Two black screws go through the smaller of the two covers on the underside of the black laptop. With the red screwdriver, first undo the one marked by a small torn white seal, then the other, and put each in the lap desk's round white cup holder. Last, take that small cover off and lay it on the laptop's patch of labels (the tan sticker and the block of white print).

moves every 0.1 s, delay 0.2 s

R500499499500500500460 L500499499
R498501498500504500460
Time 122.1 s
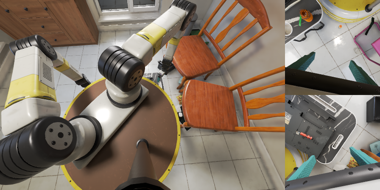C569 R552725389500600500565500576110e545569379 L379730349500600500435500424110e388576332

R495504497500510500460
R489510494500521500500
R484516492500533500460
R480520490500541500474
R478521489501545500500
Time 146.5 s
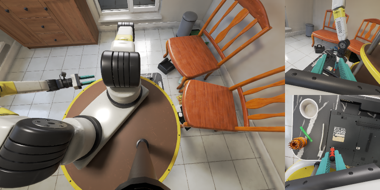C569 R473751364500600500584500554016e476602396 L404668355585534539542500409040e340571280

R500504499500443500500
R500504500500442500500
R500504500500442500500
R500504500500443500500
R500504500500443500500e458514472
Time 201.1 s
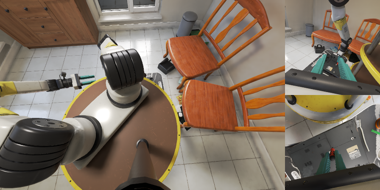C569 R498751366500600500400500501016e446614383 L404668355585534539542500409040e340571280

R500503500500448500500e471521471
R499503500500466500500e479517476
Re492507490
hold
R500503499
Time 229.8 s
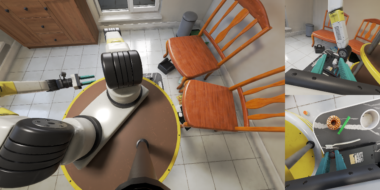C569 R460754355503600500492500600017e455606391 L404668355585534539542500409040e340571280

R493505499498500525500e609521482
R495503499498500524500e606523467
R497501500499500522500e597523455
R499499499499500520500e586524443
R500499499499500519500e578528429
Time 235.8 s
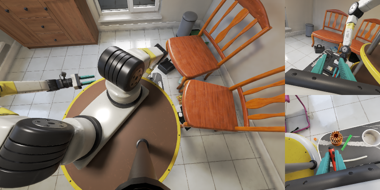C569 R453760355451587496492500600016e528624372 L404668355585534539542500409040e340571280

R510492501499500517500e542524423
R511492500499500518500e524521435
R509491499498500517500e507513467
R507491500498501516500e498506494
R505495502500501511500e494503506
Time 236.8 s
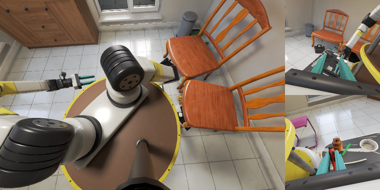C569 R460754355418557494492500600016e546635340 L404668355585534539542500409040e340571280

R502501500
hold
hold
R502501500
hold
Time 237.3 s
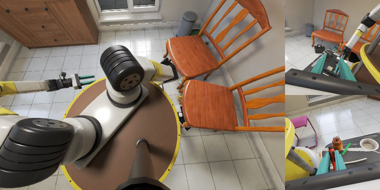C569 R460755355418557494492500600016e545635341 L404668355585534539542500409040e340571280

R502502500e497500504
Re497500505
hold
hold
R502504500500500499500
R502505500500500497500
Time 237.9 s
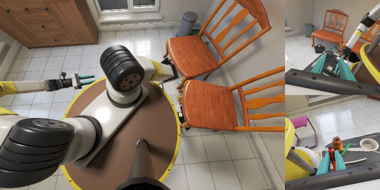C569 R460755355418557494492500600016e544635343 L404668355585534539542500409040e340571280

R500507499501500492500
R498509499502500487500
R497511499501500485500
R497511499501500484500
R497511499501500484500
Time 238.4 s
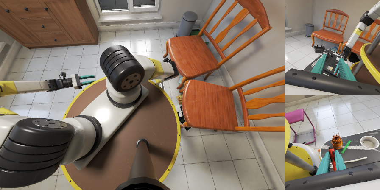C569 R458757355426567495492500600016e545633346 L404668355585534539542500409040e340571280

R497510500501500484500
R496510500502500484500
R496510500502500484500
R497510500502500484500e463497533
R497509500501500485500e459497532
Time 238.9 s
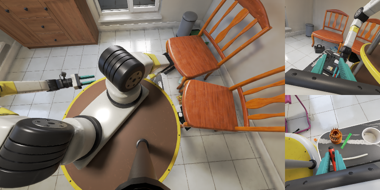C569 R455762355450587496492500600016e537629360 L404668355585534539542500409040e340571280

R498508499501500486500e461499525
R499506499501500489500e465500519
R499502499501500494500e478499512
R499499499e492499505
R498496499e500499501
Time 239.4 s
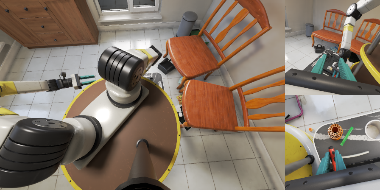C569 R454767355473596498492500600016e518628374 L404668355585534539542500409040e340571280

R497495499500500502500
R497492499499500506500
R498489500499500511500
R501485500499500514500
R503484500499500515500
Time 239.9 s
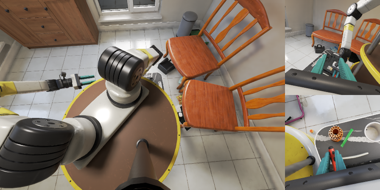C569 R453764355468595497492500600016e519627374 L404668355585534539542500409040e340571280

R502490500499500510500
hold
hold
hold
R502498499500500503500
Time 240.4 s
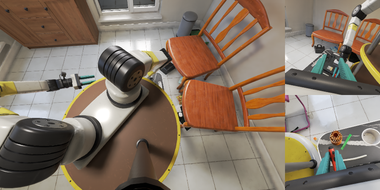C569 R454760355453588496492500600016e533626366 L404668355585534539542500409040e340571280

R504496499500500508500
R506493499499499513500
R508492500499499516500
R509491500498500517500
R509491499498500517500
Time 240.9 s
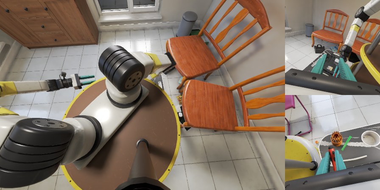C569 R455758355441581495492500600016e539627359 L404668355585534539542500409040e340571280

R507494499499499513500
R505498499500500509500
R503501499500500505500
R502502500
R501502500
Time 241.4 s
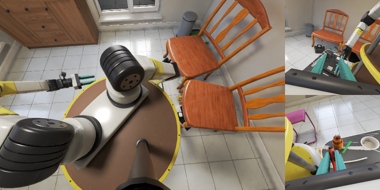C569 R459755354424564493491500600016e547632344 L404668355585534539542500409040e340571280

R501502500
R501502500
R502502500
R503502500
R503502500
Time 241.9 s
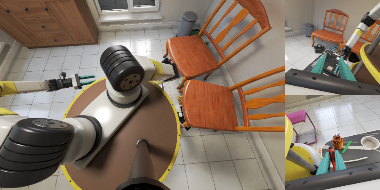C569 R459756355423564493491500600016e546633343 L404668355585534539542500409040e340571280

hold
hold
R500505500501500493500
R498508500501500487500
R497509500501500486500
R498508499502500487500
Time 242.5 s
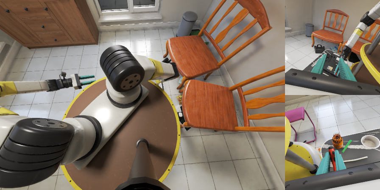C569 R458757355428569493491500600016e545633344 L404668355585534539542500409040e340571280

R500505500501500492500
hold
hold
hold
R501504500501500494500
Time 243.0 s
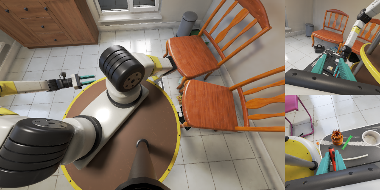C569 R457760354438578494491500600016e542630354 L404668355585534539542500409040e340571280

R500507500502500489500
R499508500502500488500
R500507500501500489500
R501505500501500493500
hold
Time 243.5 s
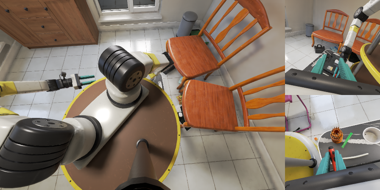C569 R456762354450586495491500600016e536628361 L404668355585534539542500409040e340571280

hold
R501504500501500495500
R500506500501500490500e478500517
R500507500501500489500e474499518
R500505500501500491500e474499517
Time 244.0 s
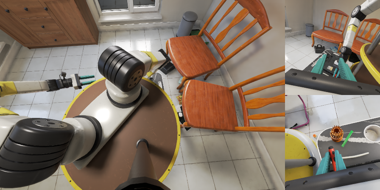C569 R455764354457590496491500600016e531628366 L404668355585534539542500409040e340571280

R500503500501500494500e480498513
R501500500501500496500e488498508
R500498500
R499497500
R499494500500500503500
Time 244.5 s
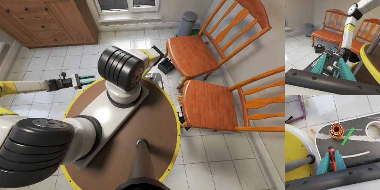C569 R455766354468595497491500600016e521627373 L404668355585534539542500409040e340571280

R499490499499500507500
R500486499499500511500
R501486499499500513500
R501491499499500509500
hold
